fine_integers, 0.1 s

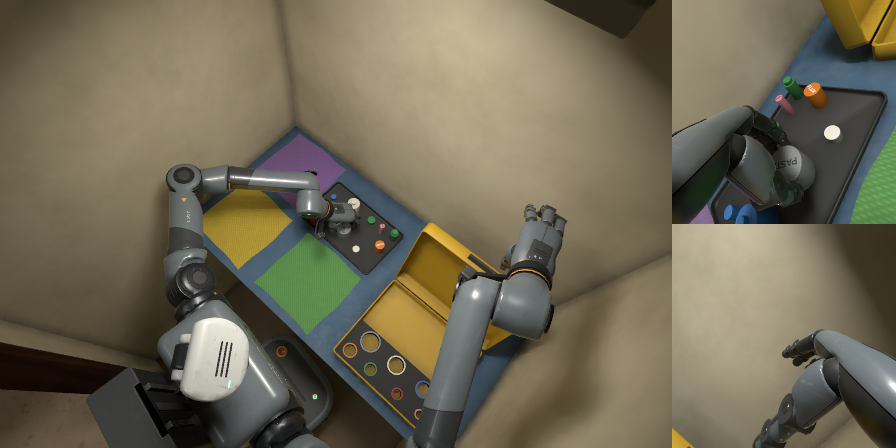R 649 -205 565, 44 16 -88, 83 29 47, 96, tips 17 -13 122, 29 106 123, 6 107 125, -18 107 121. L 558 201 54, 0 0 -100, -93 36 0, 43, tips 17 -16 124, 26 -76 125, 6 -76 125, -13 -41 57. Camera 189 -209 1261, 27 33 -91, 77 -63 0
64850,-20484,56460,16275,22862,5804,9600,1684,-1265,12195,2906,10599,12348,560,10691,12459,-1797,10682,12107,55772,20126,5351,17693,-25931,-48,4346,1698,-1588,12366,2620,-7616,12472,560,-7552,12493,-1342,-4145,5713

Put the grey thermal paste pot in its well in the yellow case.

64810,-20492,56477,16283,22851,5804,9600,1683,-1259,12197,2905,10594,12350,560,10686,12460,-1797,10676,12109,55600,19825,8200,17700,-25927,-49,2904,1865,-3263,12075,2522,-6888,12374,560,-6656,12282,-1327,-4145,5702
